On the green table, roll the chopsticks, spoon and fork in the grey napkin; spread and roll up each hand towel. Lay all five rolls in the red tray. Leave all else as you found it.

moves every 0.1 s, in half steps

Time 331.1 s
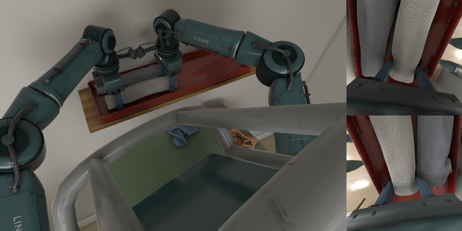C548 R492618391497600506456493589058e558571350 L453618371497600507544507411061e432573296

hold
hold
R501500498500500500490 L500500500500500500490
hold
hold
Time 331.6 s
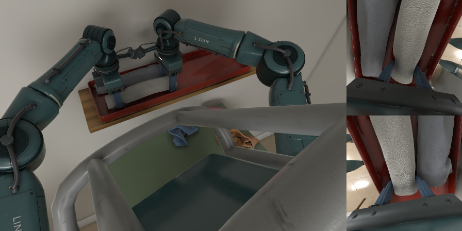C548 R492618391497600507456493589058e559571350 L453618371497600507544507411051e432573296

L500498500
hold
hold
hold
hold
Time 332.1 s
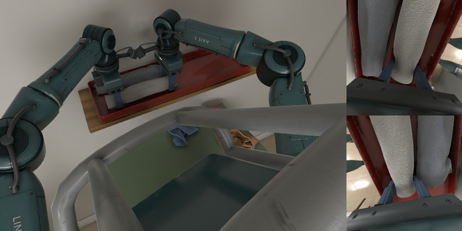C548 R492618391497600507456493589048e559571350 L453617371497600507544507411051e432573296

R500500500500500500490 L501500498500500500490
R501498498
hold
hold
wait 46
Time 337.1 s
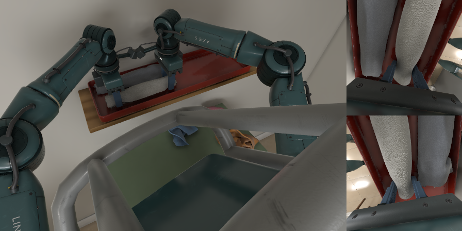C548 R492618391497600507456493589039e559570350 L453617371497600507544507411041e432572296

R500500500500500500490 L500500500499500502490
R501500498 L499500497
L501500498500500500500
L500500500500500500497
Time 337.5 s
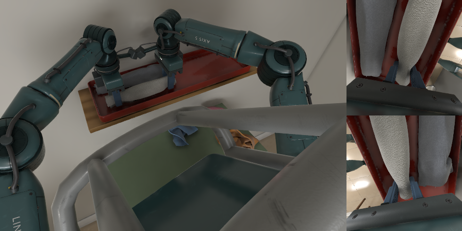C548 R492618391497600507456493589029e559570350 L453617371497600507544507411029e432572296

L500500500
hold
R500500500500500500490 L500500500500500500490
hold
